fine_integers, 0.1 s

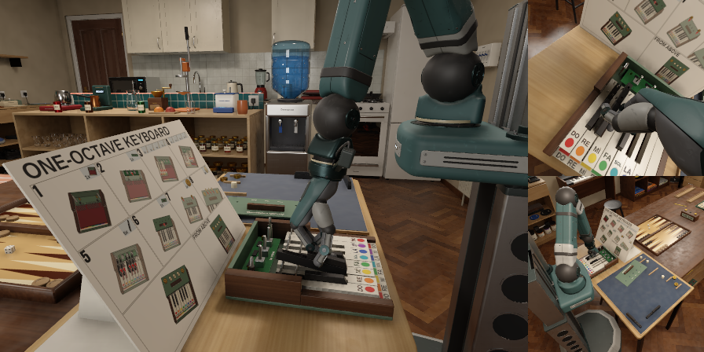R 241 334 56, -52 6 -85, 85 14 -51, 0, tips 50 62 108, 20 45 120, 6 40 64. Base. Camera 163 828 341, 37 -89 -28, -93 -38 -1
24116,33365,5609,-17521,-19907,4301,0,4987,6249,10786,2009,4483,11976,556,4002,6381,0,0,0

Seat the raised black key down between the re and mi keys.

24120,33366,5605,-17551,-19922,4297,0,4587,6149,10986,2009,4519,11897,554,4004,6439,14,0,5
